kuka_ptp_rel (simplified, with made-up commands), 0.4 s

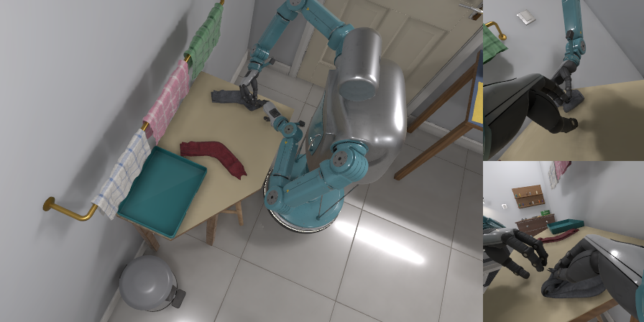R joints 101 51 -145 97 -146 -41 -91, 406 -151 832, -42 72 -56, 80 58 15, 0, tips 14 38 126, 21 50 126, 4 51 126. L joints 46 21 -89 124 -17 -60 61, 356 -103 835, 34 -36 -87, -60 63 -50, 43, tips 15 -18 124, 21 -76 126, 4 -76 126. Torso joints 259. Base. Camera 464 761 2213, -3 -41 -91, -99 -14 10

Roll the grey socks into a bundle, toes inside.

R: PTP_REL {A1 -0.02, A2 -0.02, A3 0.00, A4 -0.06, A5 0.00, A6 -0.05, A7 0.02}
R: SET_thumb({thumb_x -0.3, thumb_y -1.1, thumb_z 0.8})
L: PTP_REL {A1 0.83, A2 -0.76, A3 0.23, A4 -0.63, A5 2.37, A6 -0.72, A7 -0.62}
